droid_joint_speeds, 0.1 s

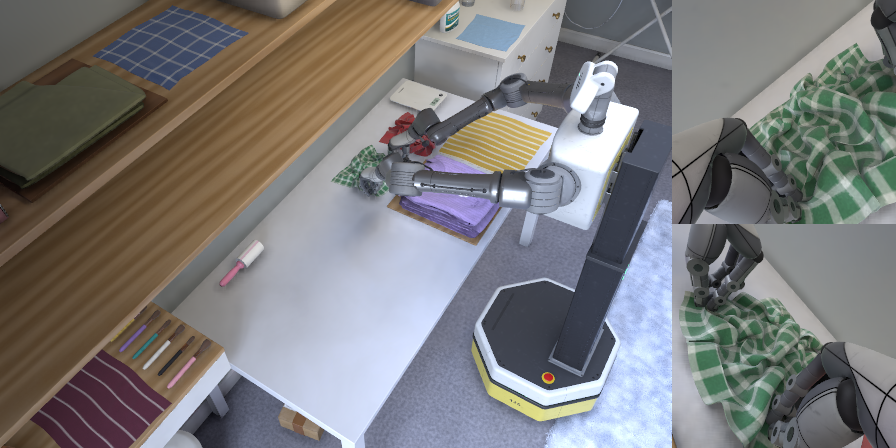R joints 58 37 -76 81 43 -41 42, 771 -104 19, 1 0 -100, 87 49 0, 0, tips 18 45 133, 25 55 135, 6 53 135, -11 56 132. L joints 81 32 -116 81 36 -39 104, 775 85 19, 0 0 -100, -100 7 0, 0, tips 17 -42 135, 25 -54 136, 8 -55 137, -11 -52 131. Torso joints 711. Base. Camera -142 1456 1685, 42 -52 -75, -82 -57 -7

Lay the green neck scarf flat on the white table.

[0.00, 0.00, 0.00, 0.01, 0.00, -0.01, 0.00, 1.00, 0.000, 0.000, 0.000, 0.000, 0.000, 0.000, 0.000, 0.000, 0.000, 0.000, 0.000, 0.000, 0.02, 0.00, -0.02, 0.01, 0.00, 0.01, 0.02, 1.00, 0.000, 0.000, 0.000, 0.000, 0.000, 0.000, 0.000, 0.000, 0.000, 0.000, 0.000, 0.000, -0.003, 0.000, 0.000, 0.00]
